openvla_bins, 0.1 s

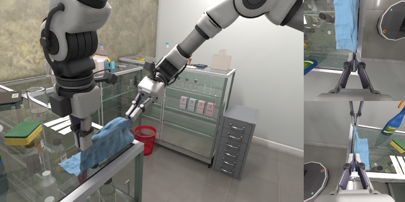R -58 40 561, -51 71 -48, -85 -37 37, 2. L -150 88 417, -7 87 48, 83 32 -45, 3. Camera 1346, 5 -93 -36

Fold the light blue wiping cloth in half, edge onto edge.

128 128 127 126 128 129 14 129 128 127 127 128 129 17
